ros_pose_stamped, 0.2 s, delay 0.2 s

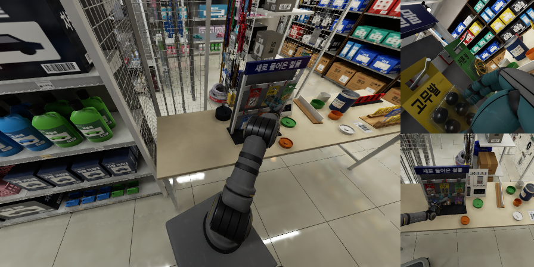R 441 -567 305, 97 -24 5, -24 -97 0, 55, tips 13 4 104, 18 71 105, 4 72 105. Base. Camera 10 120 765, 61 -32 -73, -46 -89 0
pose: {position: {x: 0.4409, y: -0.5669, z: 0.3054}, orientation: {x: 0.683, y: -0.083, z: 0.721, w: 0.087}}
gripper: {position: 0.0546}
thumb: {thumb_x: 0.0132, thumb_y: 0.0042, thumb_z: 0.1044}
index: {index_x: 0.0177, index_y: 0.0713, index_z: 0.1051}
middle: {middle_x: 0.0037, middle_y: 0.0716, middle_z: 0.1051}
base: {forward: 0.0000, left: 0.0000, turn_left: 0.000}

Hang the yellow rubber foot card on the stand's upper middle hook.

pose: {position: {x: 0.4456, y: -0.5681, z: 0.3007}, orientation: {x: 0.683, y: -0.083, z: 0.721, w: 0.088}}
gripper: {position: 0.0325}
thumb: {thumb_x: 0.0125, thumb_y: 0.0192, thumb_z: 0.1044}
index: {index_x: 0.0170, index_y: 0.0621, index_z: 0.1054}
middle: {middle_x: 0.0027, middle_y: 0.0666, middle_z: 0.1051}
